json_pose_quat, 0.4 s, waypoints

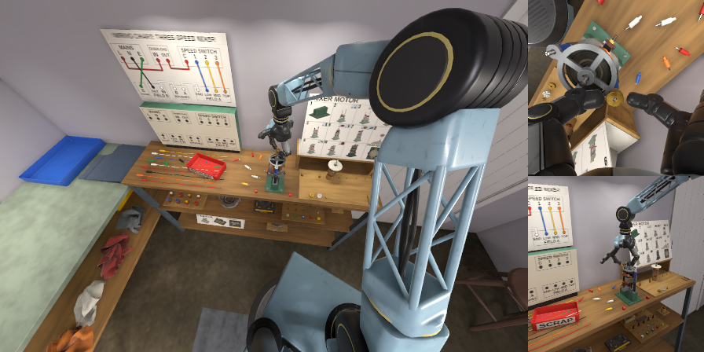R 552 499 186, -1 0 -100, 48 88 0, 30, tips 0 -28 158, 30 124 158, 0 25 160, -30 124 158. Camera 14 242 805, 50 31 -81, 53 -85 0
{"arm": {"position": [0.552, 0.499, 0.186], "rotation": [0.004, -0.246, -0.969, 0.001], "gripper": 0.030, "thumb": [0.000, -0.028, 0.158], "index": [0.030, 0.124, 0.158], "middle": [0.000, 0.025, 0.160], "ring": [-0.030, 0.124, 0.158]}}

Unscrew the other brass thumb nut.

{"arm": {"rotation": [0.004, -0.235, -0.972, 0.001], "gripper": 0.025, "thumb": [0.000, -0.025, 0.157], "index": [0.030, 0.124, 0.157], "middle": [0.000, 0.022, 0.160]}}
